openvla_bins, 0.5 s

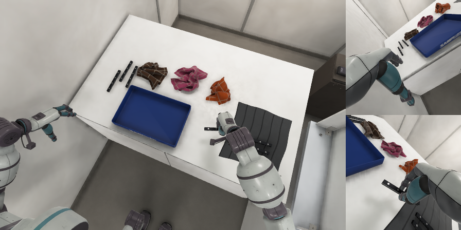R 242 67 983, 4 36 93, 1 -93 36, 9, tips 21 41 154, 30 70 154, 5 70 155. L -524 51 926, 4 36 93, -45 84 -30, 119, tips 21 13 152, 30 -130 154, 6 -130 154. Base. Camera 1847, -4 -36 -93

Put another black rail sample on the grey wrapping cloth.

214 155 122 130 143 167 0 128 128 128 128 128 128 128 128 128 128 128 128 128 128 128 255 128 128 128 128 128 128 128 128 128 128 128 128
